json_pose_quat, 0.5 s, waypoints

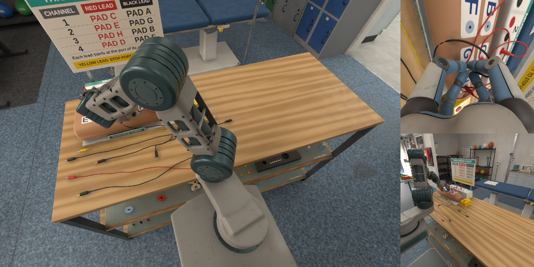R 596 263 939, 62 -9 -78, 55 -66 51, 13, tips 0 -14 156, 16 0 157, 0 18 158, -9 0 155. Base. Head -18 56. Camera 8 141 1526, 53 -17 -83, -31 -95 0
{"arm": {"position": [0.596, 0.263, 0.939], "rotation": [0.174, 0.866, 0.372, 0.285], "gripper": 0.013, "thumb": [0.000, -0.014, 0.156], "index": [0.016, 0.000, 0.157], "middle": [0.000, 0.018, 0.158], "ring": [-0.009, 0.000, 0.155]}, "base": [0.000, 0.000, 0.000], "head": [-0.316, 0.975]}

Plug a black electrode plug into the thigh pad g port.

{"arm": {"position": [0.596, 0.262, 0.938], "rotation": [0.173, 0.866, 0.374, 0.283], "gripper": 0.000, "thumb": [0.000, -0.014, 0.155], "index": [0.010, 0.000, 0.155], "middle": [0.000, 0.011, 0.154], "ring": [-0.010, 0.000, 0.154]}, "base": [0.000, 0.000, 0.001], "head": [-0.314, 0.974]}
